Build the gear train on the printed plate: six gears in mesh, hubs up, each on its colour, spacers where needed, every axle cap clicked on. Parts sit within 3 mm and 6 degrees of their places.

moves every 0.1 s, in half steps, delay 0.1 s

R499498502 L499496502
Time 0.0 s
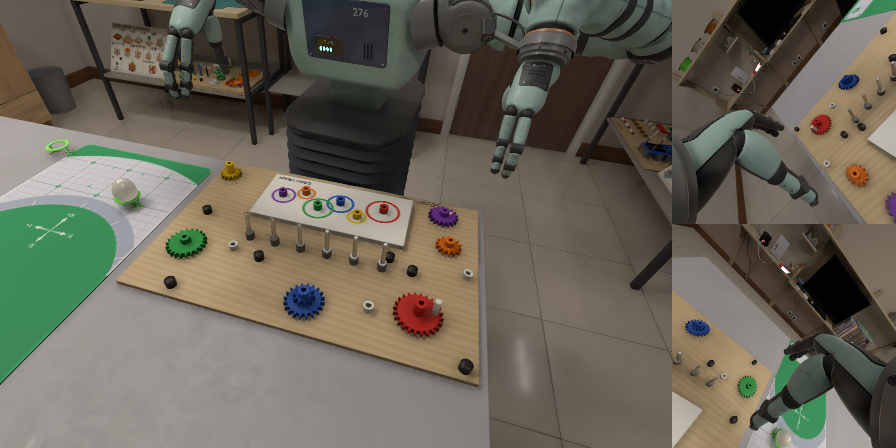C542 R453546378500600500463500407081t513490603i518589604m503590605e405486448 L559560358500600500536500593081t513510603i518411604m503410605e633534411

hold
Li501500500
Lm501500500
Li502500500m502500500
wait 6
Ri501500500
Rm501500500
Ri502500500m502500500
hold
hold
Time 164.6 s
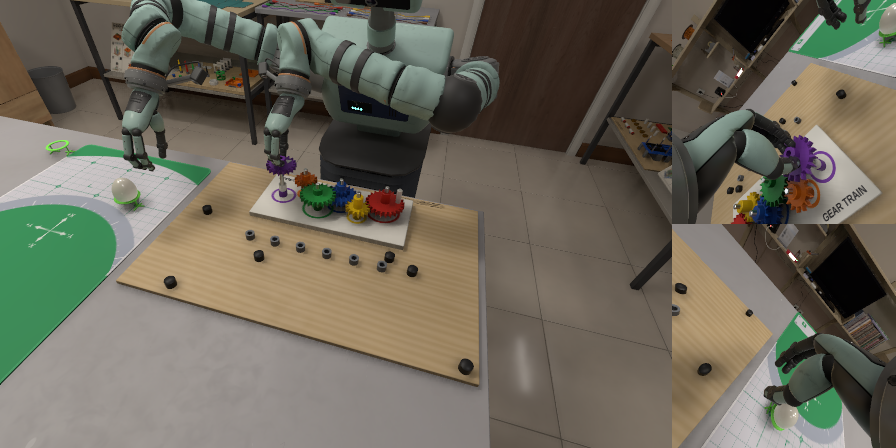C542 R419586389500600500470500405029t513519605i520560605m505560605e404545483 L475590397500600501528499596011t513473604i520450605m506449605e551558393

hold
Lt500491497
hold
hold
L502498501498494501500
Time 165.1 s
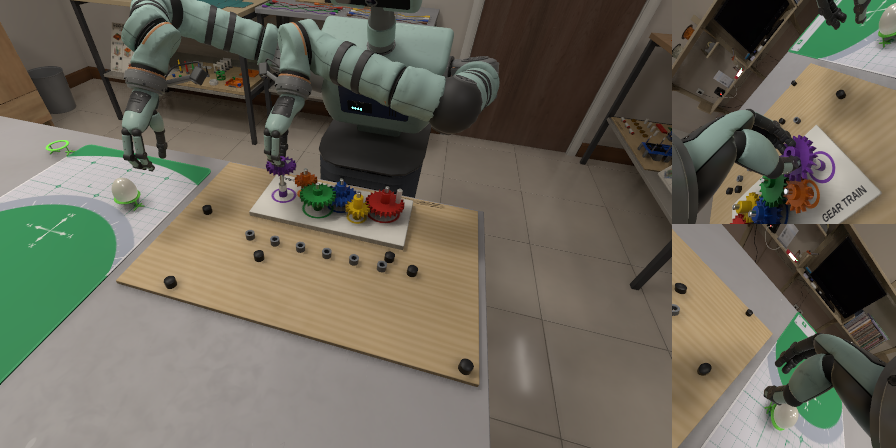C542 R419586389500600500470500405029t513519605i520560605m505560605e404545483 L475590397500600501528499596012t513473604i521450605m505449605e551558393

L502500499498488501500
L502502501
L503506503
L502510501
L502510501
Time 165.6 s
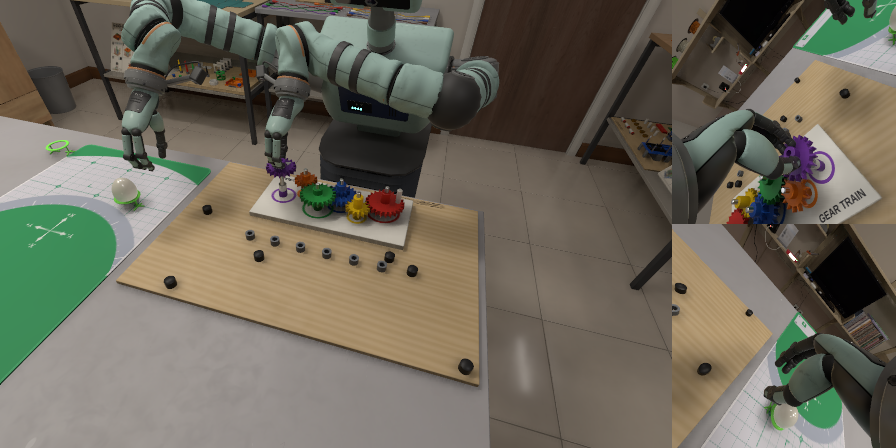C542 R419586389500600500470500405029t513519605i520560605m505560605e404545483 L475591397500600500523500597012t513474604i521450605m505449605e550557394

L502512501
L503514503
L503512503
L502506501
hold
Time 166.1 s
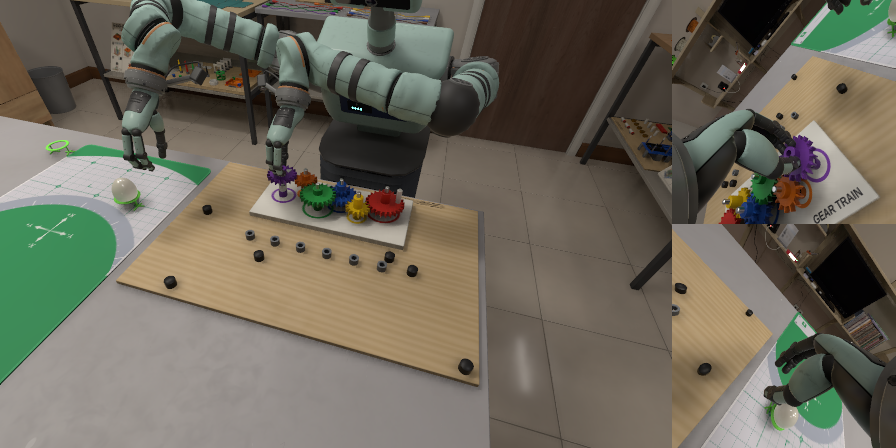C542 R419586389500600500470500405029t513519605i520560605m505560605e404545483 L475595397500600500523500597012t513474604i521450605m505449605e550560393

L502498501
hold
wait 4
L502498501500498500500
L502502501
L501504502
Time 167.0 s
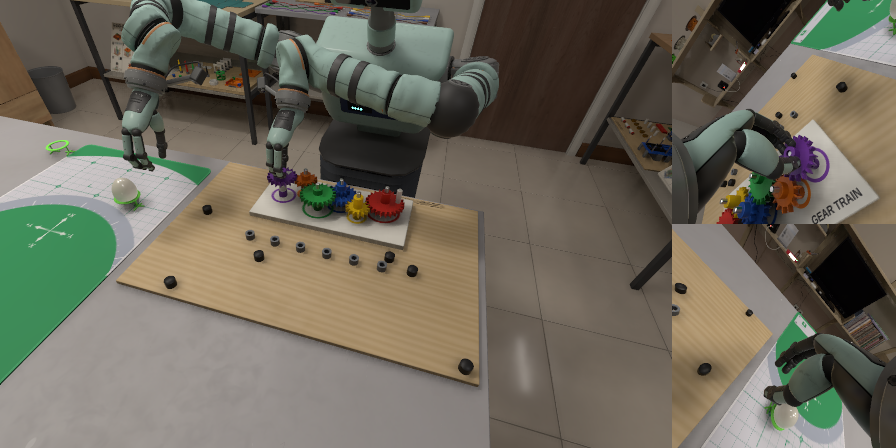C542 R419586389500600500470500405029t513519605i520560605m505560605e404545483 L475596397500600500522500597012t513474604i521450605m505449605e550560393

L503506503
L503508503
L502508501e498520499
L502504501e498520499
L502502501
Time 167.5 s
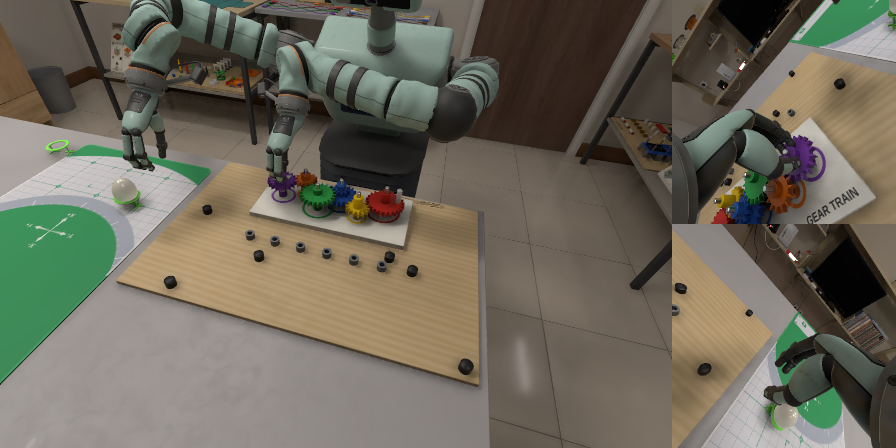C542 R419586389500600500470500405029t513519605i520560605m505560605e404545483 L475599397500600500522500597012t513474604i521450605m505449605e550562393

hold
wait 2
Lt500495499i499502500m500503499
Lt500499500i500501500m500501500
Lt500501500i500499500m500499500
Lt500501500i500498500m500498500
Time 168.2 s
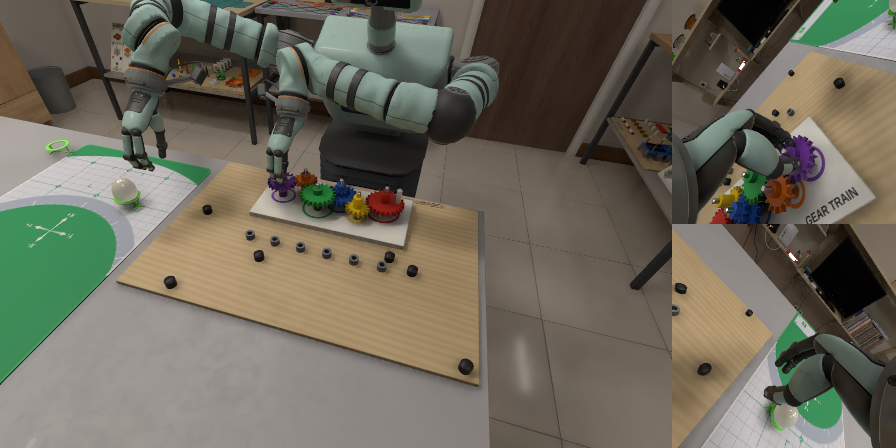C542 R419586389500600500470500405029t513519605i520560605m505560605e404545483 L475600397500600500522500597013t513474604i520450605m505449605e550563393

Lt500502500i500497500m500497500
Lt500503500i500497500m500497500
Lt500507500i500492500m500493500
Lt500506500
Lt500503500
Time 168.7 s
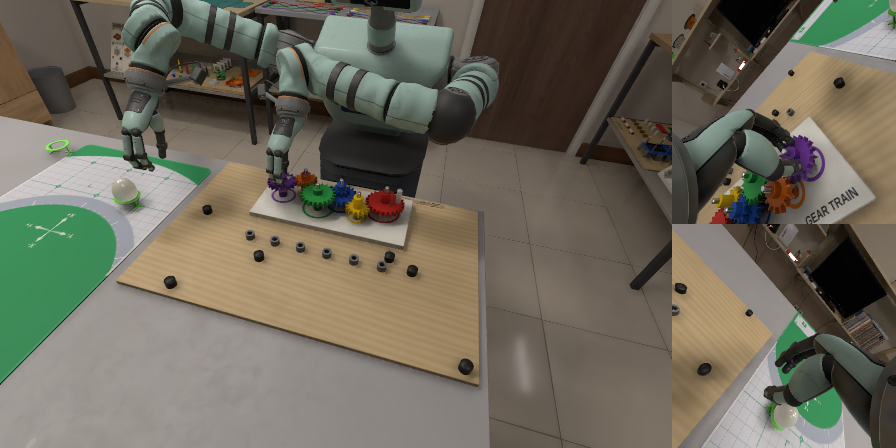C542 R419587389500600500470500405029t513519605i520560605m505560605e404545483 L475600397500600500522500597021t513478605i521445605m505445605e550563393

hold
hold
hold
L502484501
L504462501
L515452487499500498500
